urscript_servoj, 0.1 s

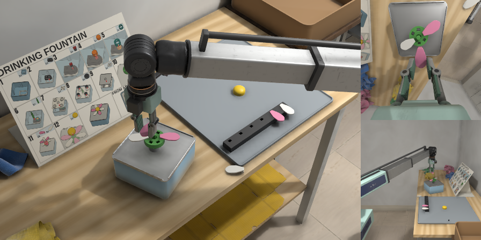R joints 35 99 264 264 0 -100 123, 847 -558 215, -1 0 -100, -38 93 1, 26. Torso joints 596. Base. Camera 1320 125 1109, -45 -52 -72, -76 65 0
servoj([0.6111, 1.7300, 0.264, 0.264, -0.0013, -1.7376, 2.1444])
rq_move(187)
set_torso([0.596])
set_base([0.000, 0.000, 0.0000])

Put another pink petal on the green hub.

servoj([0.6086, 1.6892, 0.264, 0.264, -0.0003, -1.6929, 2.1569])
rq_move(255)
set_base([0.000, 0.000, -0.0001])
